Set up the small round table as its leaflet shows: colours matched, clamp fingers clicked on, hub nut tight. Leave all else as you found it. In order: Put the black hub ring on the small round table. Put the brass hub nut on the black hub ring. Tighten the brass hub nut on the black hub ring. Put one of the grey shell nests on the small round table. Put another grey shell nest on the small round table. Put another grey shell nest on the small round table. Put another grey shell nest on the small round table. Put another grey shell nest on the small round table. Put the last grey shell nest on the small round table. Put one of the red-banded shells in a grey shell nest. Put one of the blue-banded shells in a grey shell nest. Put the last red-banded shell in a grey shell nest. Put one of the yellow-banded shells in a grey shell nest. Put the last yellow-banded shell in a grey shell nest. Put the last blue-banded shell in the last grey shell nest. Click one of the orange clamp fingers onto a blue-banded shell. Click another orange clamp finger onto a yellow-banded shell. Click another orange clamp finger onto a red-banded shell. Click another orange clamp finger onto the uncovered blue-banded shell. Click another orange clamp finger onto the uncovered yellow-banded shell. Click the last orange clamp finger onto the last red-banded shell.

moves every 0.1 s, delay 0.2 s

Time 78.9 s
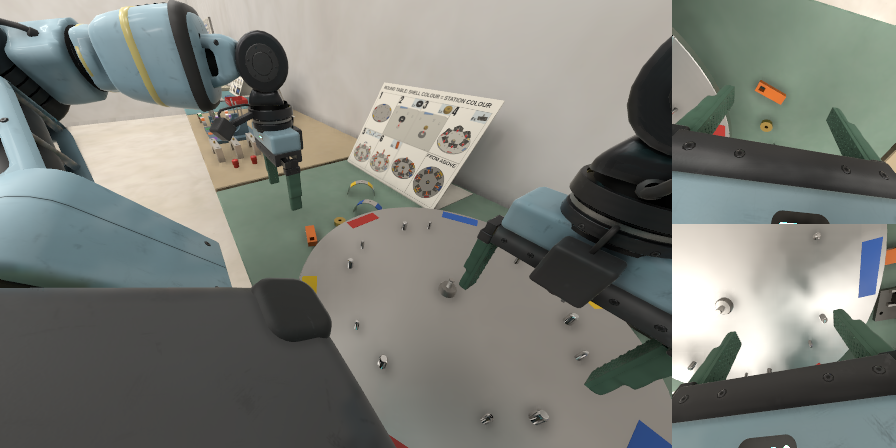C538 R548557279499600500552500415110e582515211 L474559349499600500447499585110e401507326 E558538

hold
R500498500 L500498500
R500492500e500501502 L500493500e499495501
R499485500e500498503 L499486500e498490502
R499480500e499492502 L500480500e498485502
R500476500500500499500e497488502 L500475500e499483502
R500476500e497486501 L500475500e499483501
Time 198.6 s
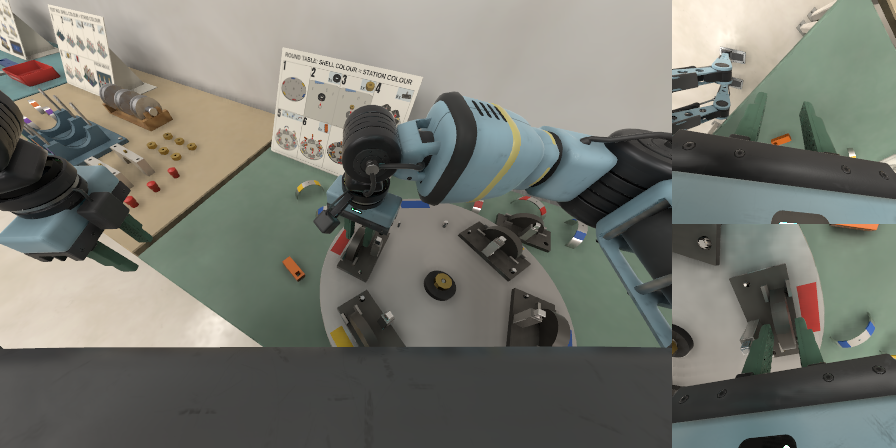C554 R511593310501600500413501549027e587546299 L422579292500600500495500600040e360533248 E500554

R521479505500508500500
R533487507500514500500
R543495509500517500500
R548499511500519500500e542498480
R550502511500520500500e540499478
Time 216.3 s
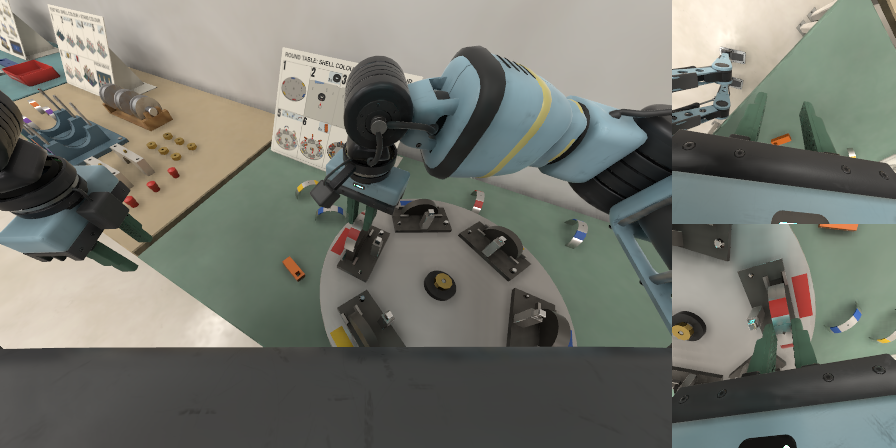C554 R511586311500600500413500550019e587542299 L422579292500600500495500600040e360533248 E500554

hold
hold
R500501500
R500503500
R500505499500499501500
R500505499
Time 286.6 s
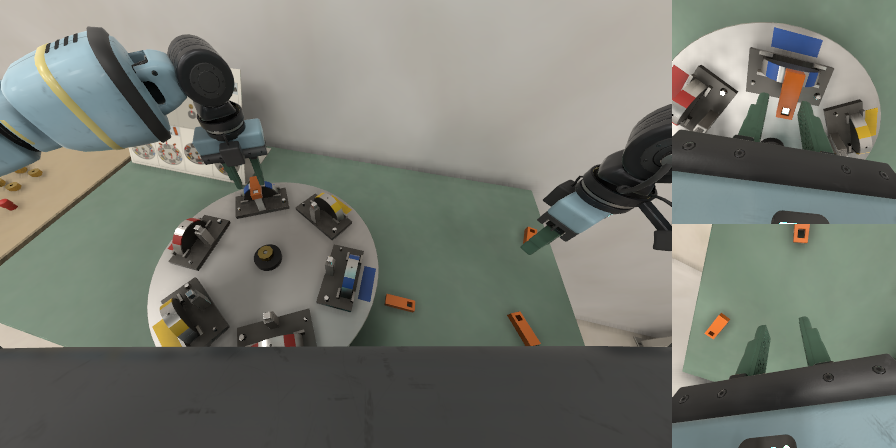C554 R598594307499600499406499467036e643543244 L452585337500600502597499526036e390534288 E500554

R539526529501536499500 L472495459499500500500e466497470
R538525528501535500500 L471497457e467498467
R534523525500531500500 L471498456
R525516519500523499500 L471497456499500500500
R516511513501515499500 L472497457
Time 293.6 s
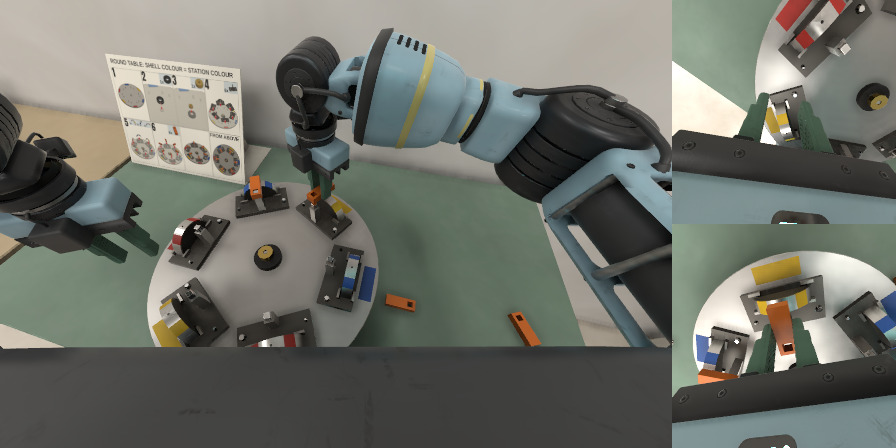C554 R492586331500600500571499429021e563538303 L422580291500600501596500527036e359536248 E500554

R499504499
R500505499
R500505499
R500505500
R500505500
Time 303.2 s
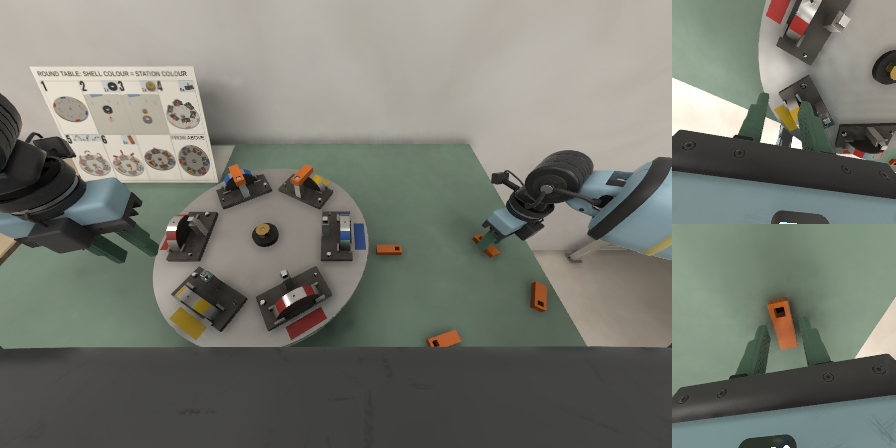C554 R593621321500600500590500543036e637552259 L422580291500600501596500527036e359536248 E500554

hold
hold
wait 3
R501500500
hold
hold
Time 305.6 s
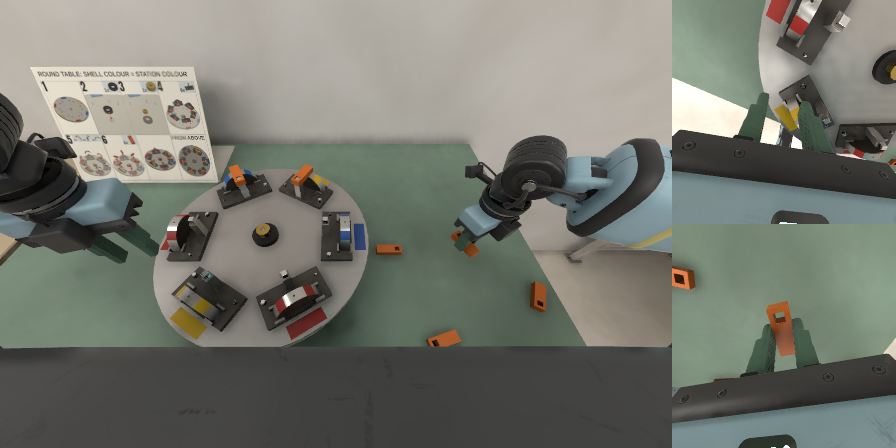C554 R566606312500600500590500544021e630549269 L422580291500600501596500527036e359536248 E500554

R452482484500499500500e473495530
R452481484
R452480485500499501500
R452482485500498500500
R452482485
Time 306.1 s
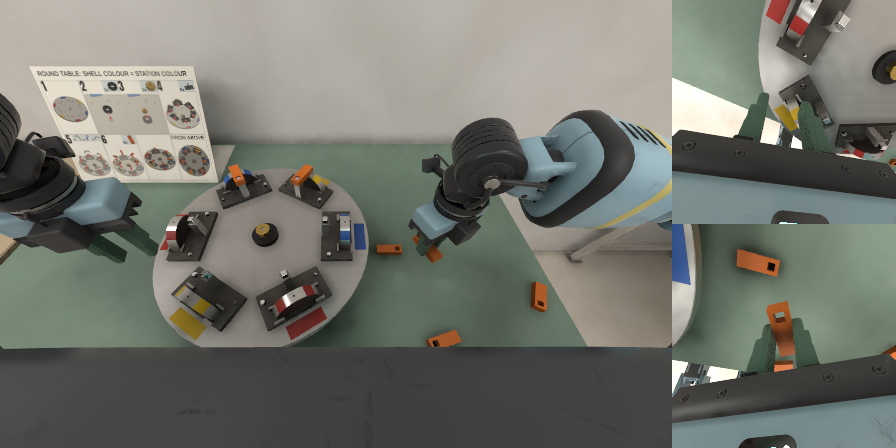C554 R540596303500600500589500546021e615546285 L422579291500600501596500527036e359536248 E500554

R452482485500499500500
R452484484e453488523
R451486484500499501500e452487519
R450488484
R450491484500499501500
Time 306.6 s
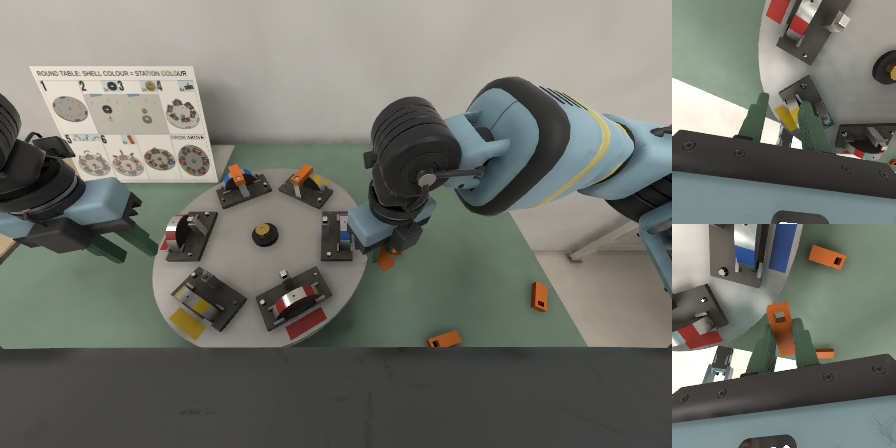C554 R514587295500600500588500548021e590541298 L422579291500600501596500527036e359536248 E500554

R450494483500498500500
R452496484
R456499486
R465503489500499501500
R478504493
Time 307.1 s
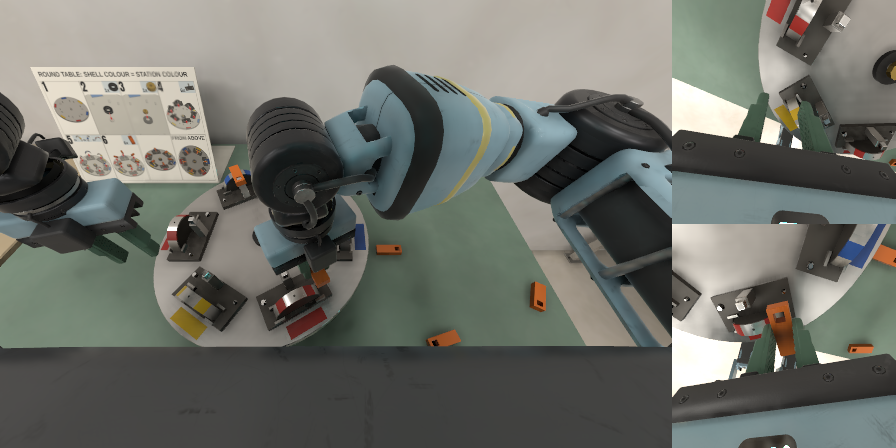C554 R487584286501600500587500549021e562538303 L422580291500600500596500527036e360536249 E500554

R489504497
R496502499
hold
hold
R500501500
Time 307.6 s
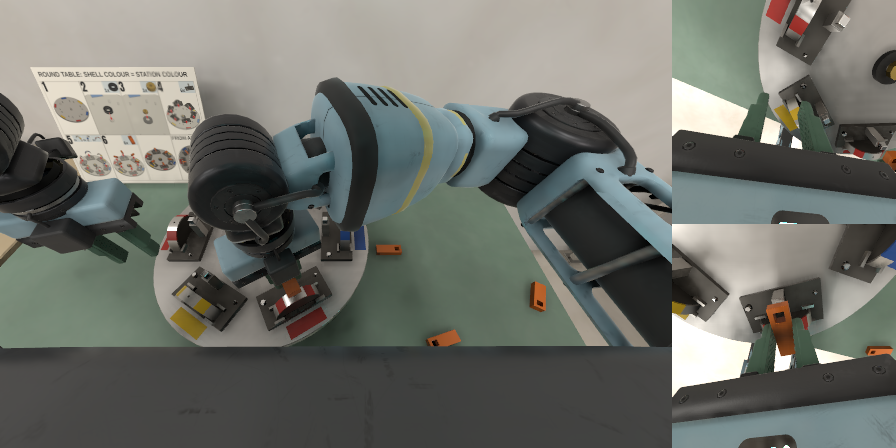C554 R481585284500600500587500550021e555539303 L422580291500600501596500527036e359536248 E500554

R500503500
R499505500499500500500
R499505500
R499505499
R500505499
R500505500
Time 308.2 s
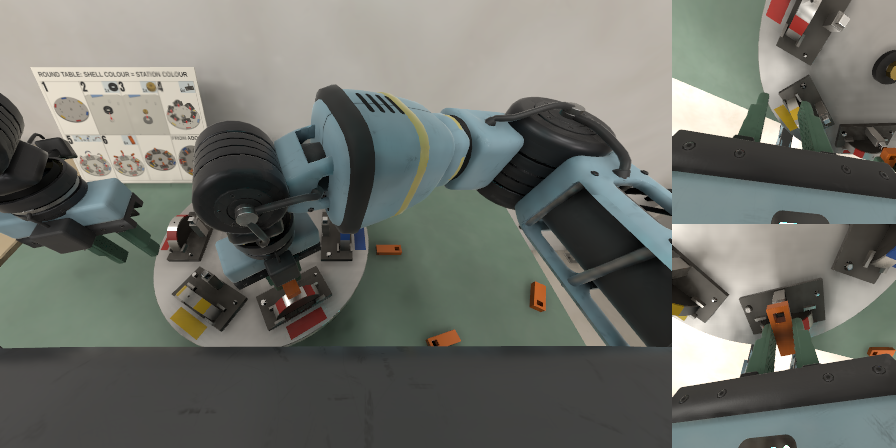C554 R480587284500600499587501550021e555541303 L422580291500600501596500527036e359536248 E500554

R500505500
R500505500
R500505500
R500505500
R500505500
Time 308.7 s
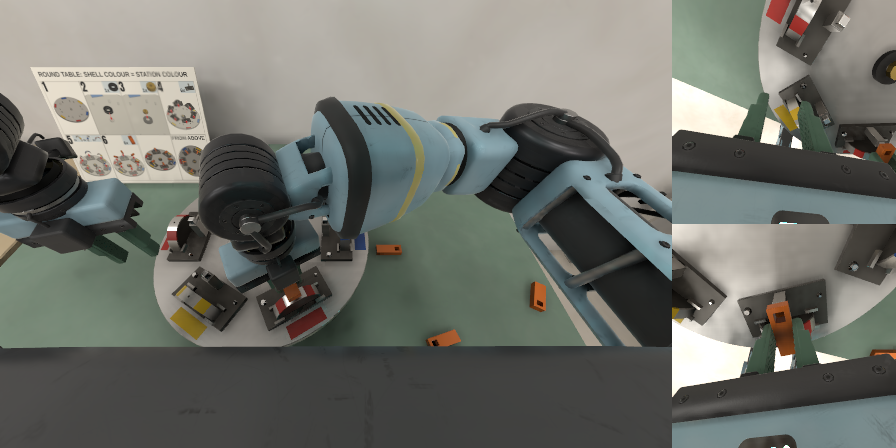C554 R480590284500600499587501550021e555542302 L422580291500600501596500527036e359536248 E500554

R500505500
R500505500
R500508500
R501510500
hold
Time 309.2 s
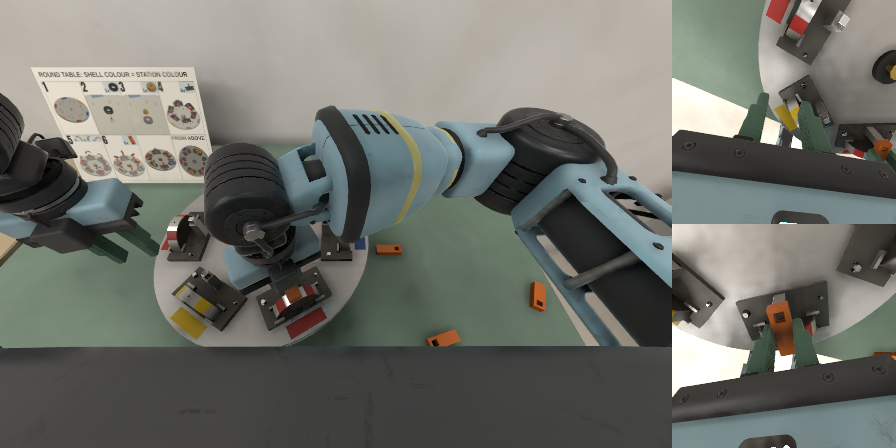C554 R480592284499600500587501550021e555543303 L422580292500600501596500527036e359536249 E500554

R500506500
R500504500
R500501500
R500499500
hold
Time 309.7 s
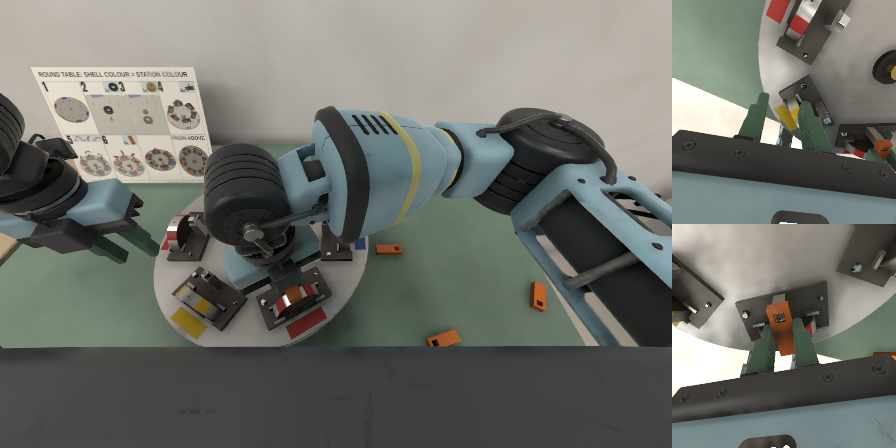C554 R480592284500600499587500550021e555543302 L422580291500600501596500527036e359536248 E500554

hold
R500499499500500500515
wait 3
R500499501
R500495500
R502489500
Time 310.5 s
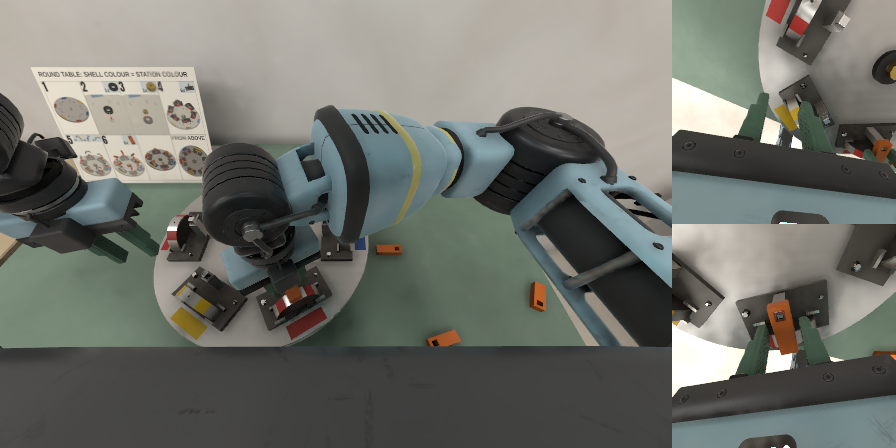C554 R480592284500600499587500550036e555543303 L422580291500600501596500527036e359536248 E500554

R509484500500502500500
R518483501500504500500
R531489501500507500500
R542496502500510500500e542496500
R549502502499511500500
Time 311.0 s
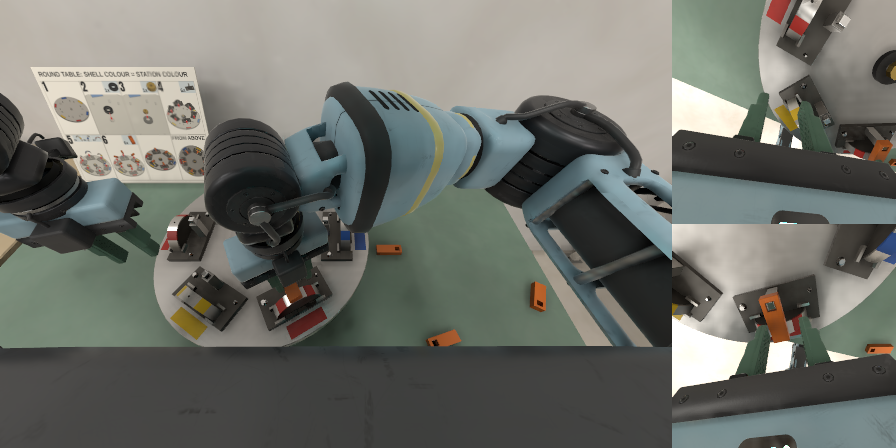C554 R486585284500600500589501546036e563539303 L422580291500600501596500527036e359536248 E500554

R551506502499511500500
R552510501500512499500
R552512501500512499500
R552513501500512500500
R552513502500512500500
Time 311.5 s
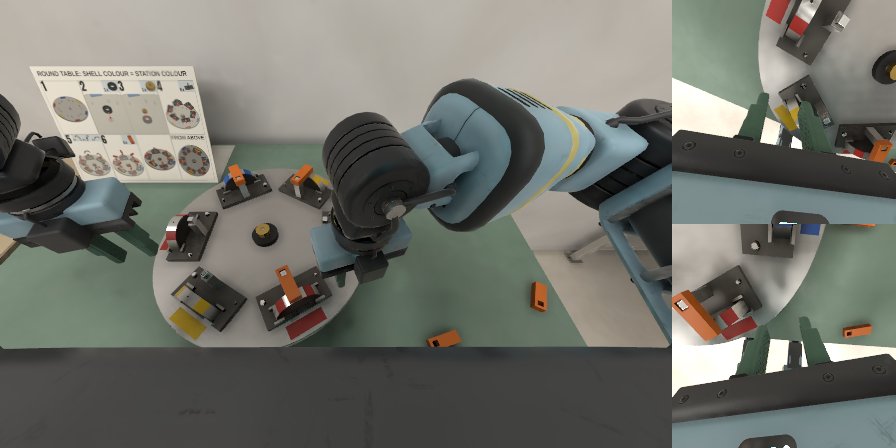C554 R513587285500600500597500526036e592542298 L422579291500600501596500527036e359536248 E500554

R551513502500512499500e552505470
R551513502500512499500e552503464
R552513501499512499500
R552513501499512500500
R552513502500512500500
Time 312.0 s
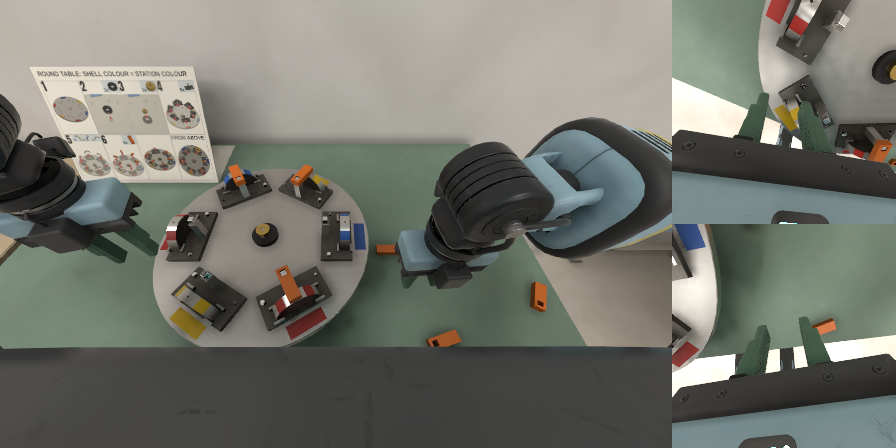C554 R542594286500600500600500503036e621546279 L422580291500600501596500527036e359536248 E500554

R552512502501512499500
R551512502500511499500
R551512502500511500500
R552513502500512500500
R552513502500512499500
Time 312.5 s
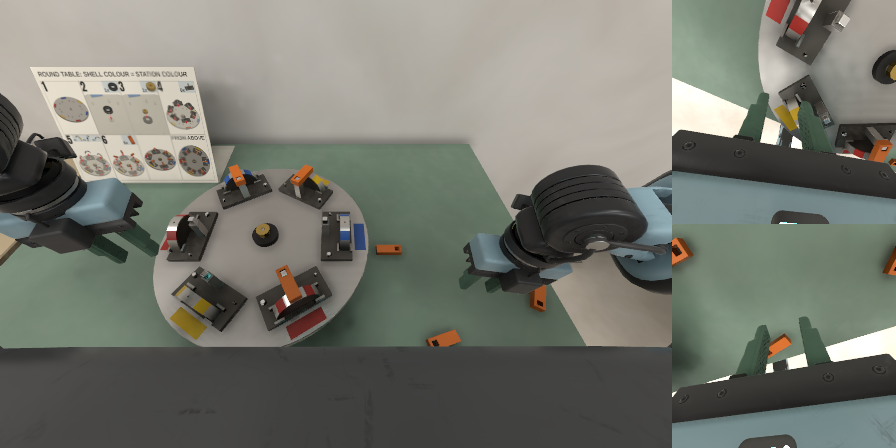C554 R570602287500600499598500481036e641546250 L422580291500600501596500527036e359536248 E500554

R552513502500512499500
R551512502501512500500
R548511501501511500500
R543510501500510499500
R531508501500507499500
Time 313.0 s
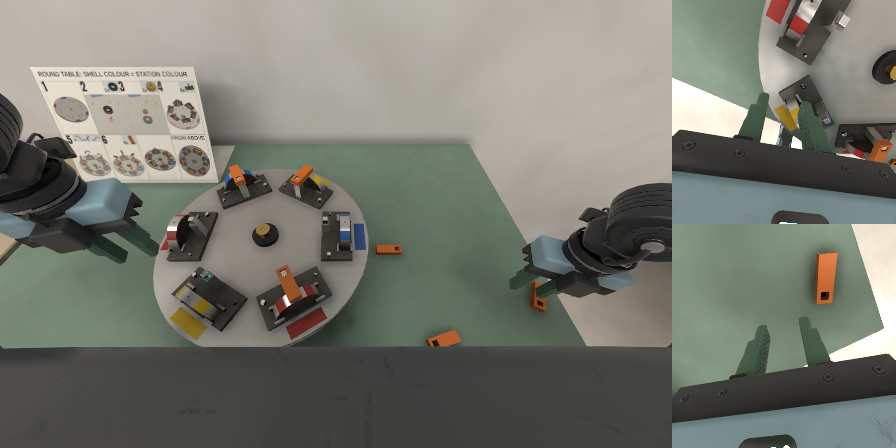C554 R598608288499600500591501459036e647543227 L422580291500600501596500527036e359536248 E500554

R519505501500505500500
R509502500
hold
hold
hold
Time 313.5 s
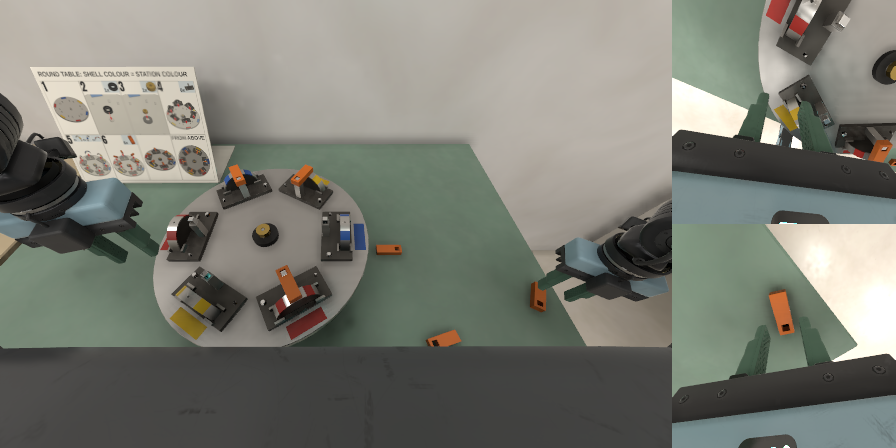C554 R610611289499600500587501450036e647541222 L422580291500600501596500527036e359536248 E500554

hold
R499503501
R499507501
R500513501
R500517502500500499500
R500518501
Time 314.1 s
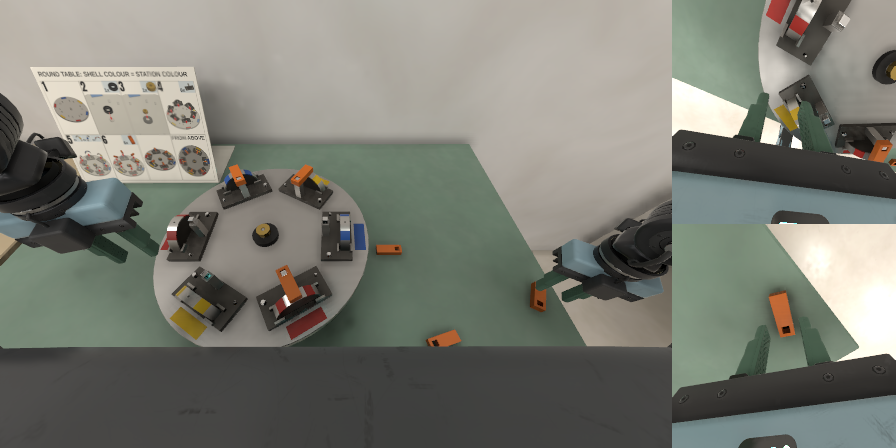C554 R610614289500600500587500451036e647542223 L422580291500600501596500527036e359536248 E500554

R499517501
R500514500
R500509500
R500504500
hold
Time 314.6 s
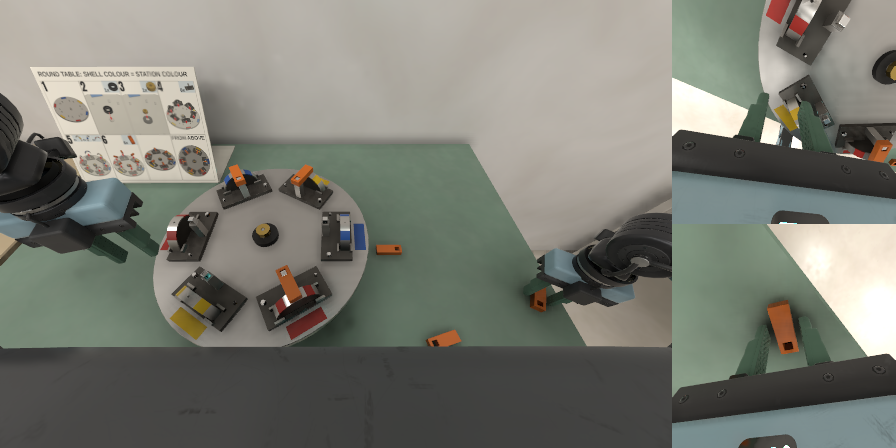C554 R610623289500600500587500450036e647544226 L422580291500600501596500527036e359536248 E500554

hold
R500500500500500500464
hold
hold
hold
R500499500
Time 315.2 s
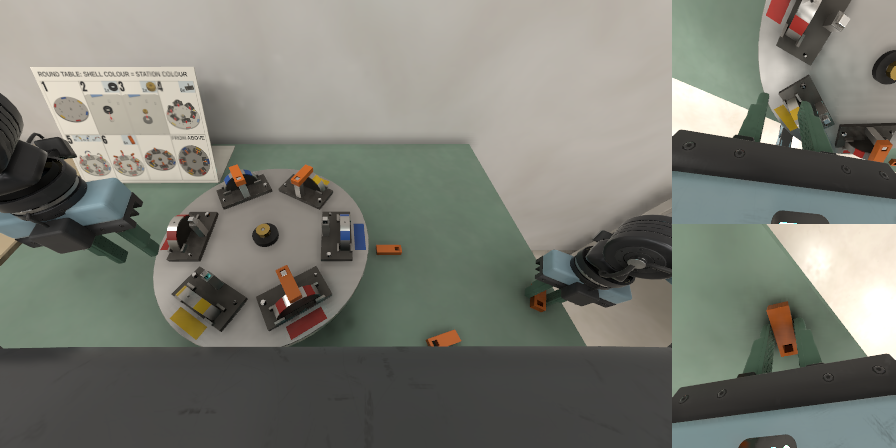C554 R610623289501600500587500450021e647544226 L422580291500600501596500527036e359536248 E500554

R499495500
R497490501500501500500
R489485503500503500500
R480481505500506500500
R468480509500509500500
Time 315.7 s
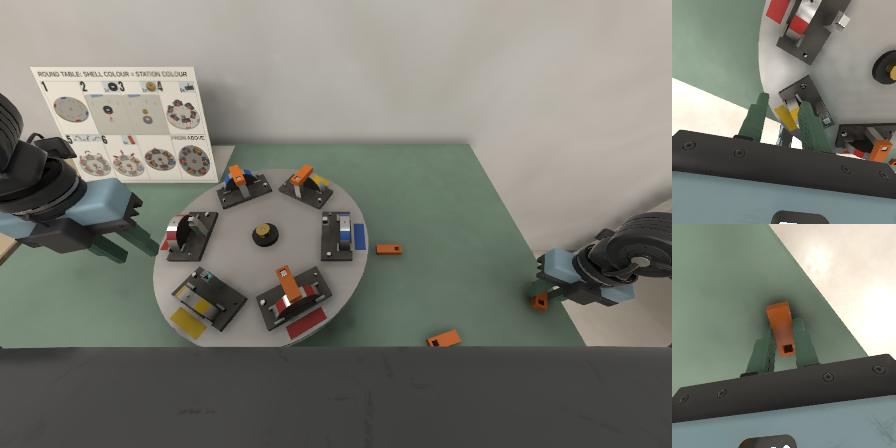C554 R609620290500600500586500449021e647543226 L422580291500600501596500527036e359536248 E500554

R459482511500511500500
R454484512500512500500e492505540
R453484513500513500500e489502544
R452483513500513501500
R452484512500513501500
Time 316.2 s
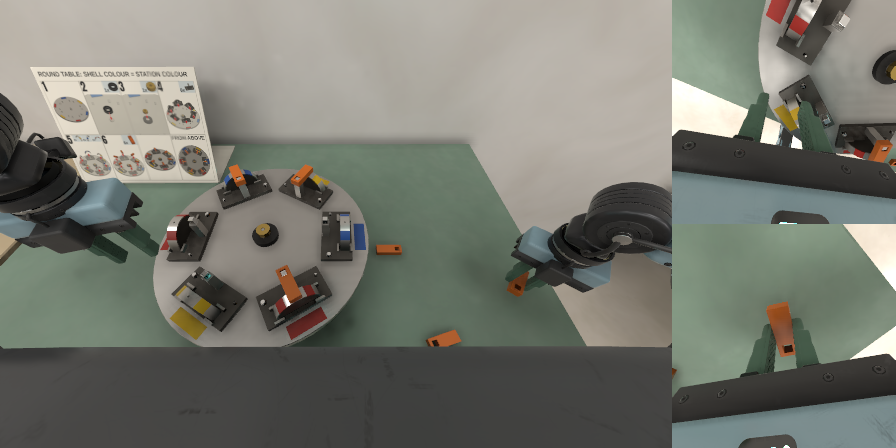C554 R589610295501600500575500434021e643546244 L422580291500600501596500527036e359536248 E500554

R452484512500513500500
R452484512500513500500
R452484513500513500500e470496546
R452484512500513500500
R453484512501514501500
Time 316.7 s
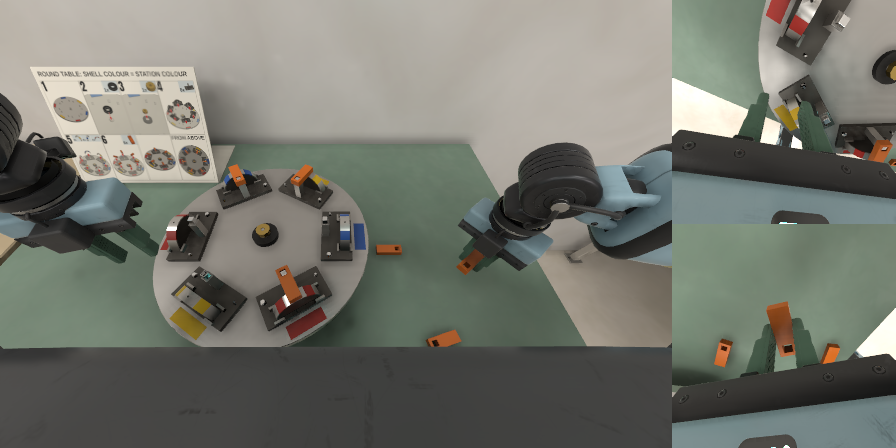C554 R562601301500600500557499418021e630547270 L422580291500600501596500527036e359536248 E500554

R453484513501514501500
R452484513500513500500
R452483512500513500500
R452484512501513500500
R452484512501513501500e457488523
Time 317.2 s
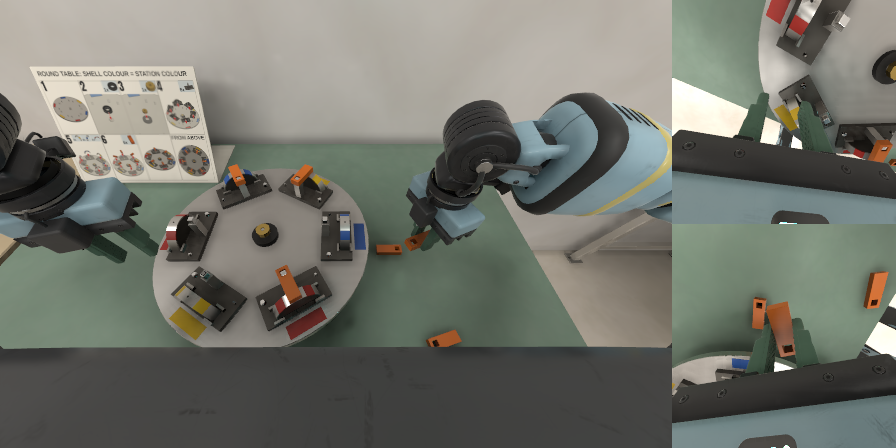C554 R536592308500600500534499406021e608544290 L422579291500600501596500527036e359536248 E500554

R452485513501513501500
R453488512500513500500
R456494511500512500500
R462498510501510501500
R474501507501507501500
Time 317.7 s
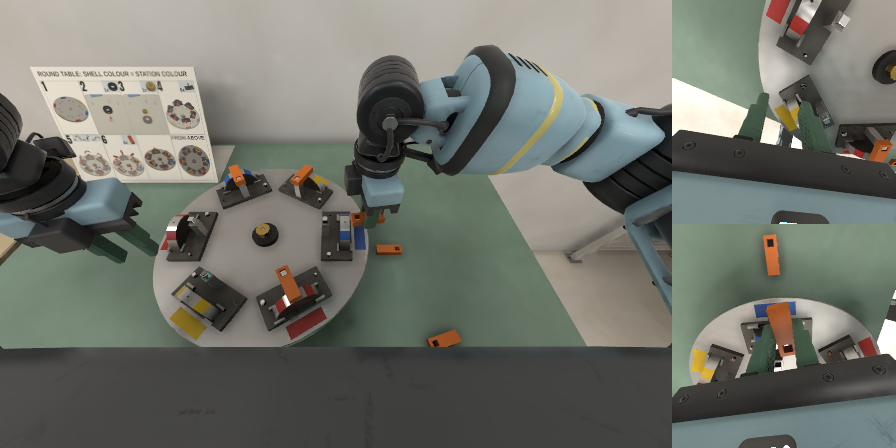C554 R510584314500600499510499400021e583539301 L422580291500600501596500527036e359536248 E500554

R485503504501504500500
R493503502
hold
R501500500500500501500
R501500500
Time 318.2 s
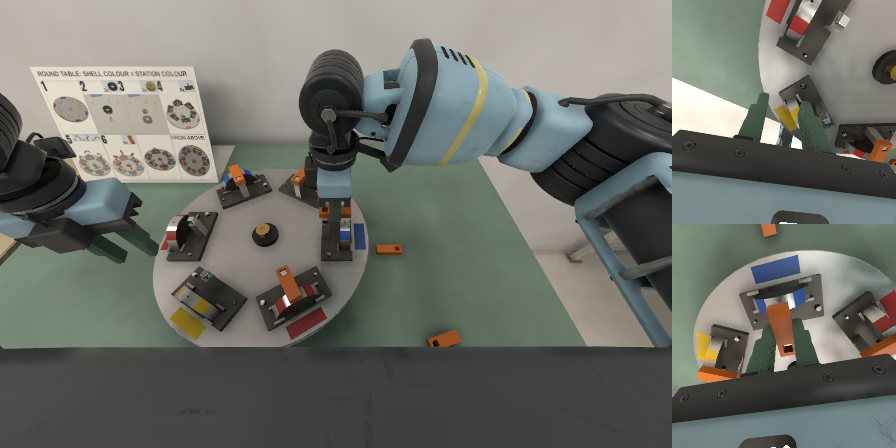C554 R500585317500600500500500400021e575539302 L422580291500600501596500527036e359536248 E500554

hold
R500502500499500499500
R499504500
R499506501
R500506501
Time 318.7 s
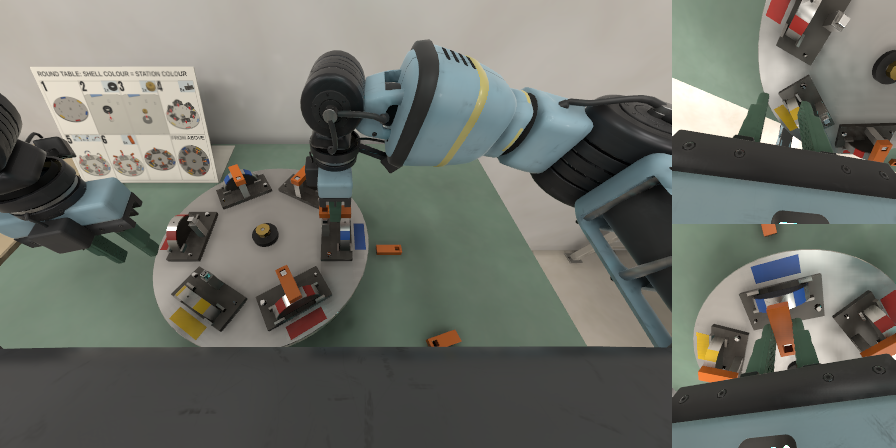C554 R500586317500600500500500400021e575540302 L422580291500600501596500527036e359536248 E500554

R500505500499500500500
R500505500
R500505500
R500505500
R500505500
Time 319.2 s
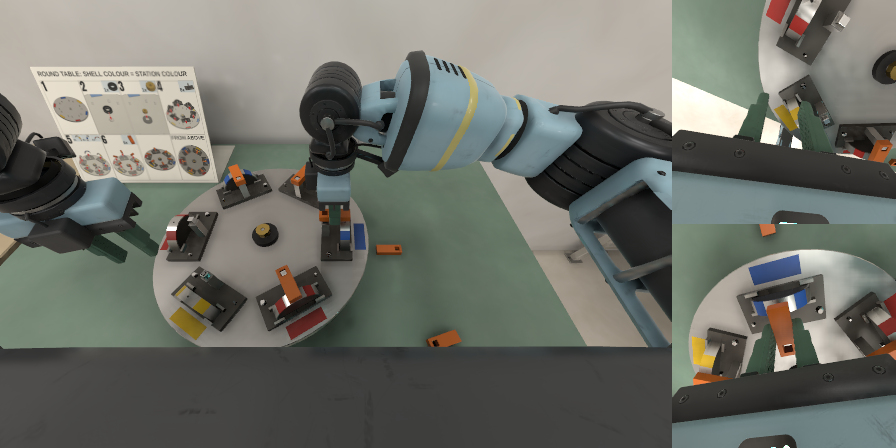C554 R500589317500600499500499400021e575542302 L422580291500600501596500527036e359536248 E500554

R500506500
R500505500
R500505500
R500505500
R500507500
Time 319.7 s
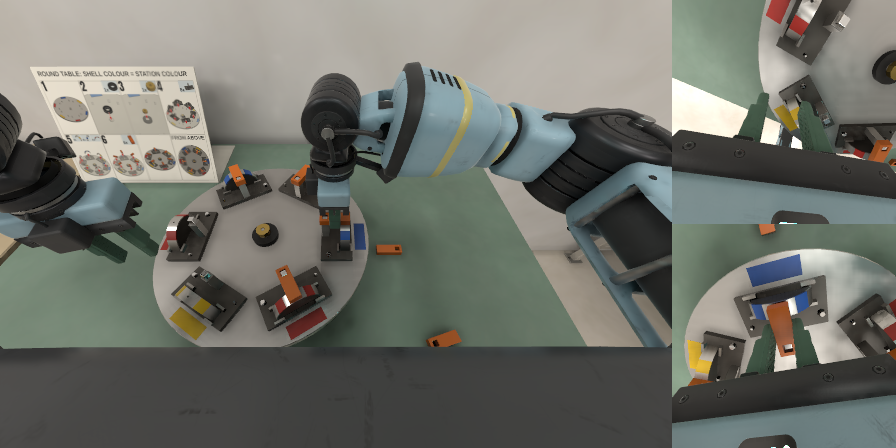C554 R499591317500600499500499400021e575543302 L422580291500600501596500527036e359536248 E500554

R500509500
R500510500
R500508500
R500506500
R500503500
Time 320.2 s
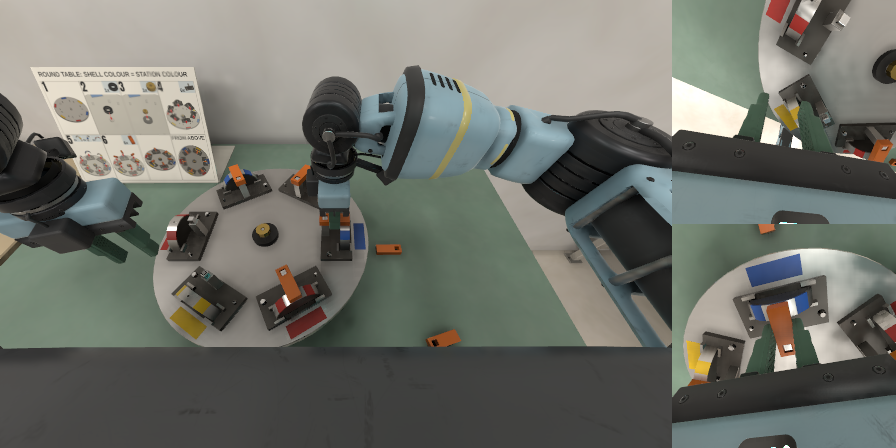C554 R499592318500600499500499400021e575543302 L422580291500600501596500527036e359536249 E500554

R500501500
R500500500
hold
hold
R500500500500500500515
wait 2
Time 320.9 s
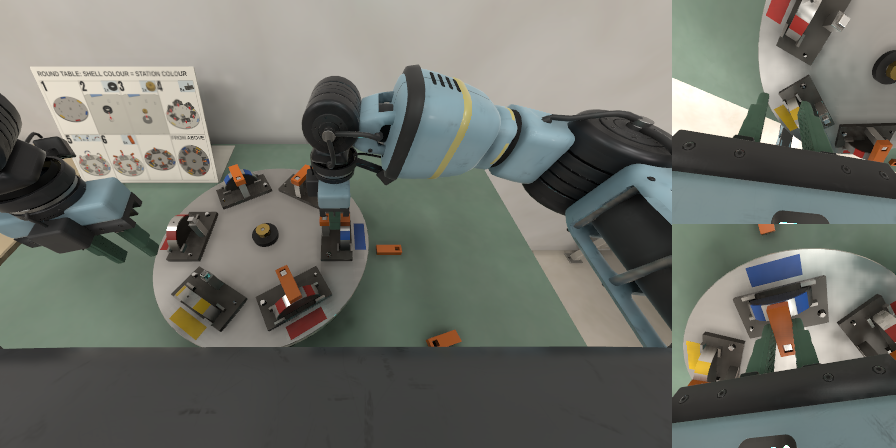C554 R499592317500600499500499400022e575543302 L422579291500600501596500527036e359536248 E500554

hold
R500498500
R500494500
R502489500
R507485498500499500500
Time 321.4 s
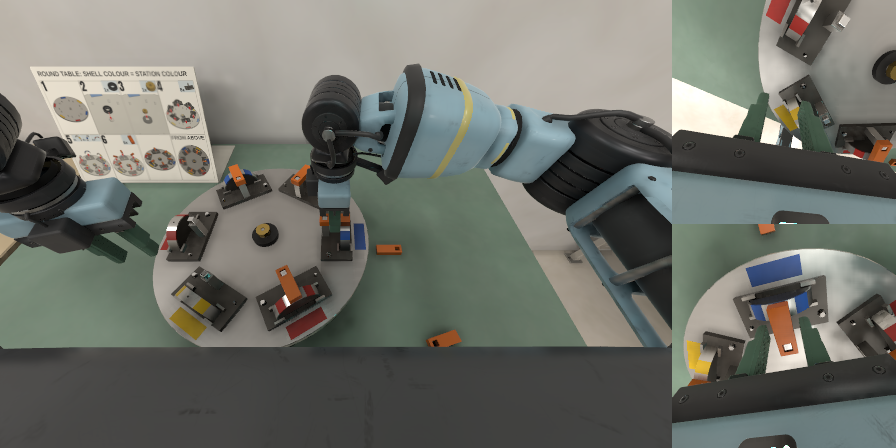C554 R499591317500600499500499400036e575543302 L422579291500600501596500527036e359536248 E500554

R515483496
R527486494500498500500
R538492491500497500500
R546497489500497500500
R550499488500497500500
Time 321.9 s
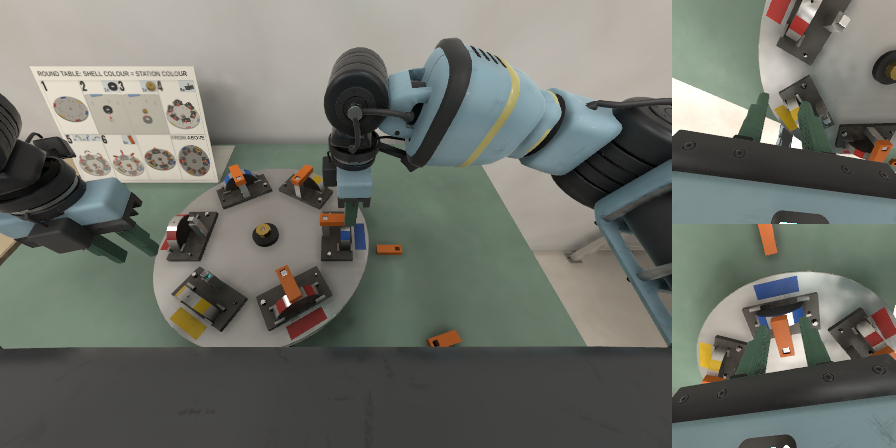C554 R511583315500600499503499400036e586540300 L422580291500600501596500527036e359536248 E500554

R550500488499497500500e548499479
R550500488499497500500
R550500488500496500500
R551500488500496499500
R551500488499497499500
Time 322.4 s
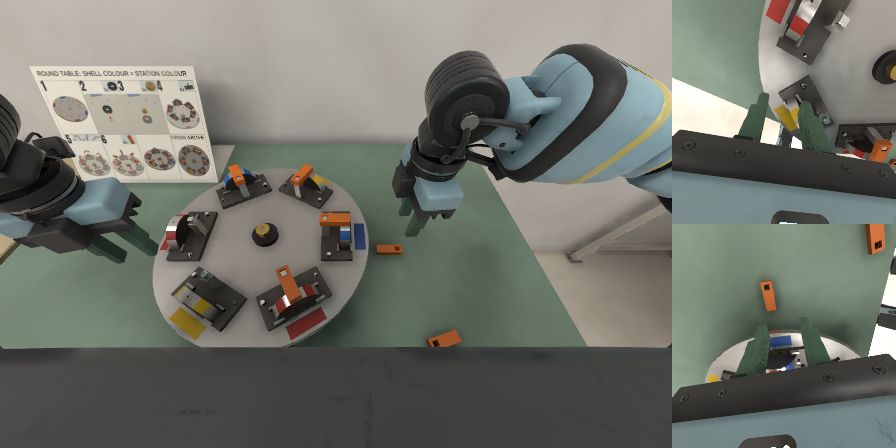C554 R538583308499600500510500400036e612540287 L422579291500600501596500527036e359536248 E500554

R550500488499497500500
R550501488500497500500
R550500488500497500500
R547500489500497500500e527496457
R540500490500497500500
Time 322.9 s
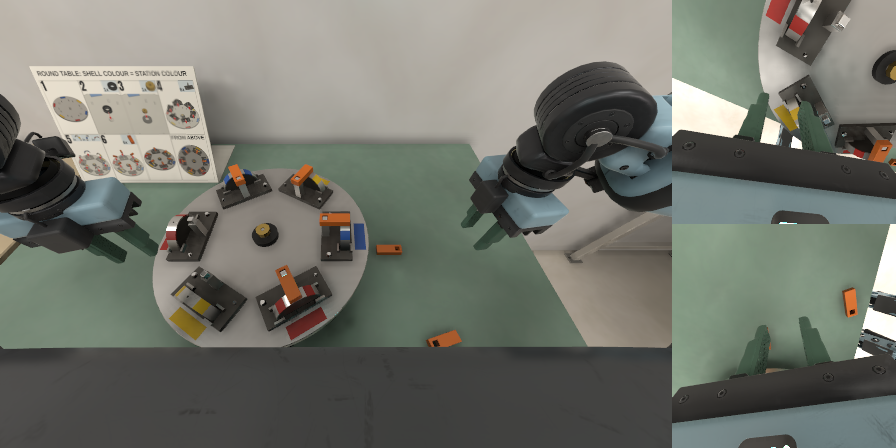C554 R566583302499600500516500401036e633542265 L422579291500600501596500527036e359536248 E500554

R529500493
R519501496499499499500
R509500499
hold
R500500500500500500500
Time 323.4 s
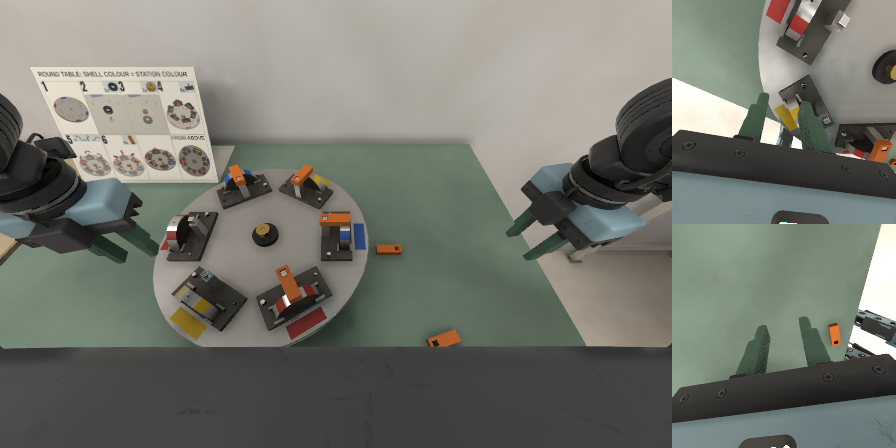C554 R580583299500600499519500402036e640541252 L422580291500600501596500527036e359536248 E500554

hold
hold
B499503500
B497507500
B495512500
B493517500
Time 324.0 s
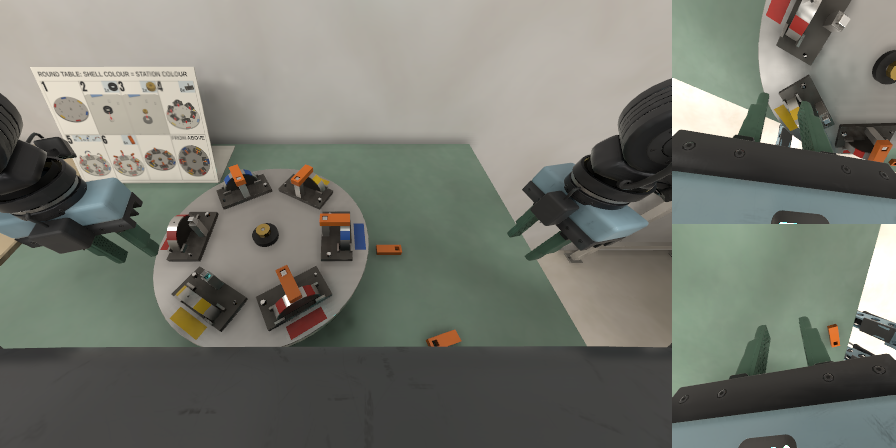C554 R580584299499600499519499402036e640541251 L422580291500600501596500527036e358536248 E500554

B491522500
B490526500
B488529500
B487531500
B486533500
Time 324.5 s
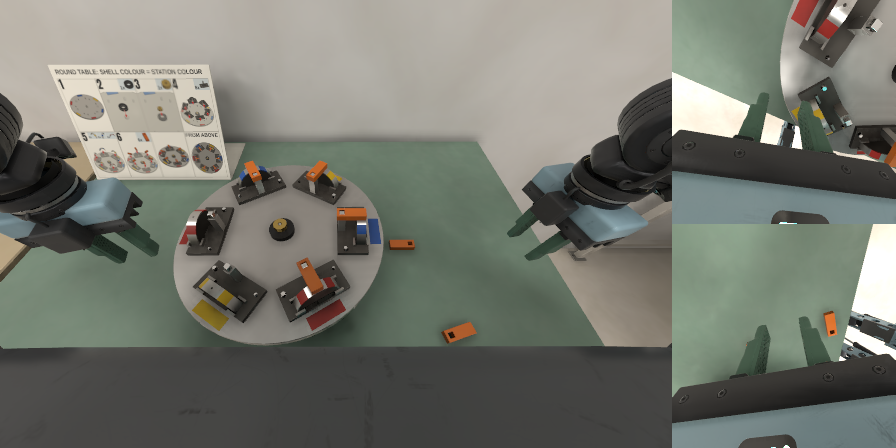C554 R580584299499600499519499402036e639541251 L422580291500600501596500527036e358536248 E500554

B486535500
B485537500
B485537500
B485536500
B485535500
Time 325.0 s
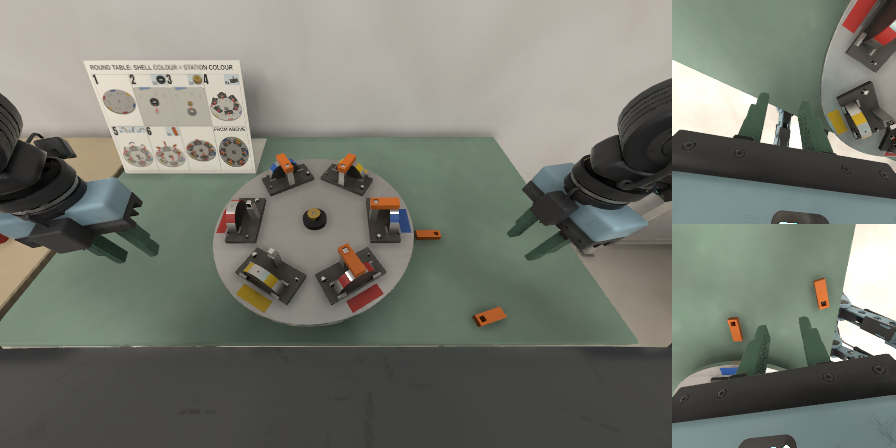C554 R580584299500600499519499402036e638541251 L422580291500600501596500527036e357536247 E500554

B486534500
B487532500
B489528500
B490525500
B491521500
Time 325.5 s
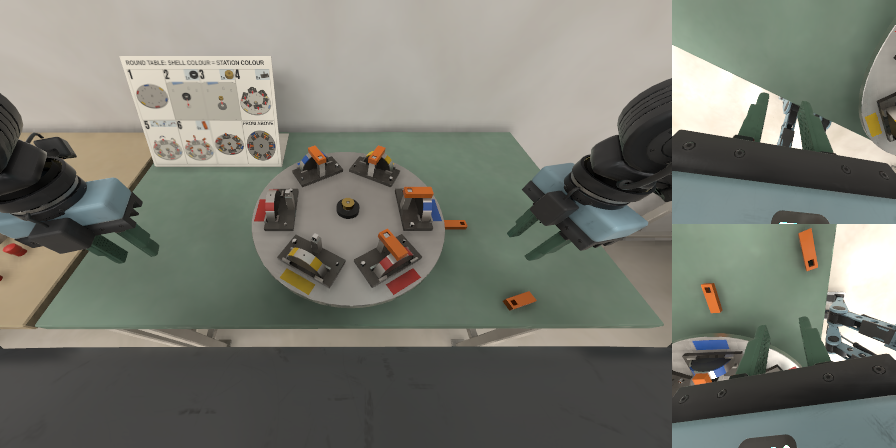C554 R580583299500600499519500402036e640541251 L422580291500600501596500527036e358536248 E500554

B493517500
B495512500
B497507500
hold
hold
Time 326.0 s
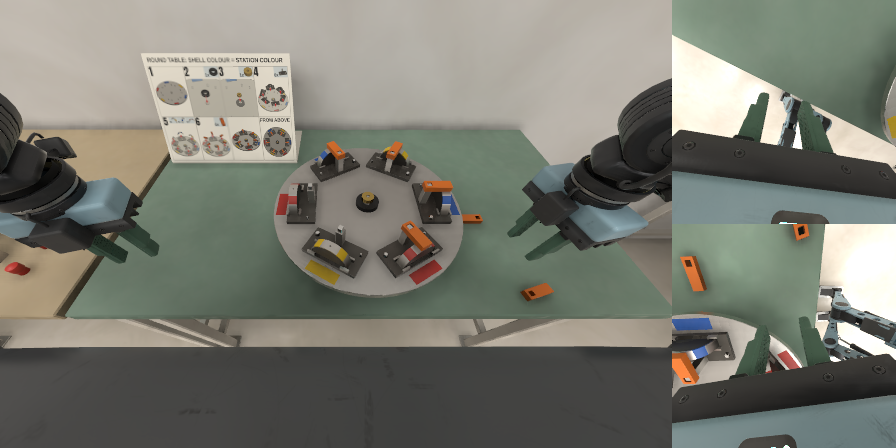C554 R580583299500600499519500402036e641541252 L422580291500600501596499527036e360536248 E500554

hold
hold
hold
R504504499
R510509498500499500500
